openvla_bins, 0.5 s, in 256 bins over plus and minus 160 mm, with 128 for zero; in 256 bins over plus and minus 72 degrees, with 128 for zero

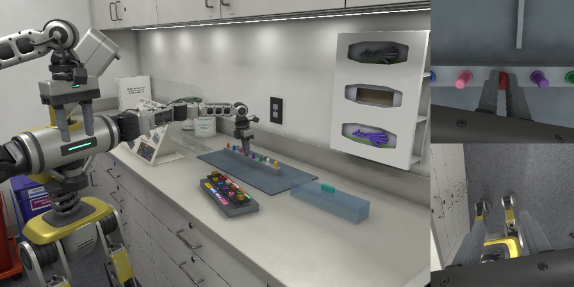R -306 -23 770, 4 95 31, -63 26 -73, 47. L 150 36 1652, 18 92 36, 37 27 -89, 11. Base. Camera 610, -4 -95 -31

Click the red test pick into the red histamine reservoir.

128 128 128 128 128 128 108 120 74 94 128 128 128 0 128 128 128
